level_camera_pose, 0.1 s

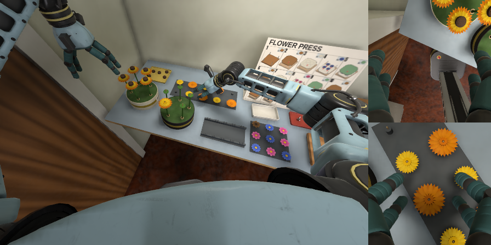R 101 493 496, -40 81 42, 73 0 69, 65, tips 19 -41 131, 19 41 131, -19 41 131, -19 -41 131. L -299 271 370, 0 100 0, 99 0 14, 112, tips 19 66 131, 19 -66 131, -19 -66 131, -19 66 131. Base. Camera 551, 0 86 51, 100 0 0
R525623374460581542573500569065t500500500i500500500m500500500r500500500 L425568343500600500599500514112t500500500i500500500m500500500r500500500 B500500500

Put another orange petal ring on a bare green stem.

R525628374460581542573501569066i500501500
